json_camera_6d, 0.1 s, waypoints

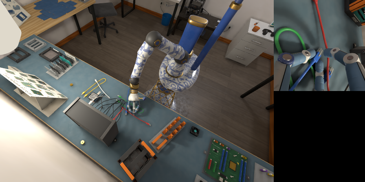R -25 164 995, -2 99 13, -84 5 -55, 20, tips 0 -18 146, 16 9 147, -16 9 147. Base. Camera 953, 7 -52 -85
{"arm": {"position": [-0.025, 0.164, 0.995], "rotation": [0.549, 0.122, -0.827, -0.835, 0.055, -0.547], "gripper": 0.020, "thumb": [0.000, -0.018, 0.146], "index": [0.016, 0.009, 0.147], "middle": [-0.016, 0.009, 0.147]}, "base": [0.000, 0.000, 0.000]}

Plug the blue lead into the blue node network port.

{"arm": {"position": [-0.026, 0.165, 0.996], "rotation": [0.550, 0.129, -0.825, -0.835, 0.053, -0.548], "gripper": 0.000, "thumb": [0.000, -0.007, 0.143], "index": [0.002, 0.001, 0.141], "middle": [-0.003, 0.001, 0.141]}, "base": [0.000, 0.000, 0.000]}
